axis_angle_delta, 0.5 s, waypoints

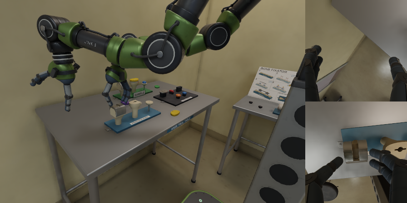R 464 276 975, 0 -2 -100, 0 -100 2, 51, tips 0 -34 145, 12 33 147, -12 33 147. L 572 488 1018, 49 27 -83, -73 -40 -56, 126, tips 0 75 145, 12 -74 147, -12 -74 147. Base. Camera -66 633 1240, 62 -68 -38, -72 -69 6

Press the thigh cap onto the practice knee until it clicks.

right position: 0.2 -0.1 -0.6; rotation: 0.27 -0.12 0.96 0.5; gripper: 2.7; thumb: 0.0 1.2 0.0; index: 0.0 -1.2 0.0; middle: 0.0 -1.2 0.0
left position: -0.1 -0.1 0.0
base: 0.0 0.1 0.0
